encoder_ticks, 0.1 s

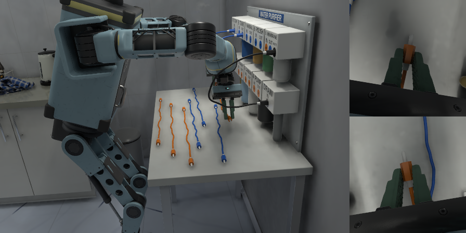R joints 113 10 -117 84 -94 90 -17, 496 -130 70, 1 -47 -88, -100 -3 0, 15. L joints 107 41 -109 94 -111 92 -33, 510 330 68, 1 47 -88, 100 -1 0, 15. Torso joints 453. Base. Camera 305 -1186 529, -2 92 -39, 100 -1 -7
3333,2167,713,3009,979,3073,1854,15,3270,2510,808,3116,789,3098,1671,15,453,0,0,2048

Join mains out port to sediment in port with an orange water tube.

3335,2165,713,3014,975,3072,1858,0,3270,2513,807,3119,786,3095,1667,0,453,0,0,2048
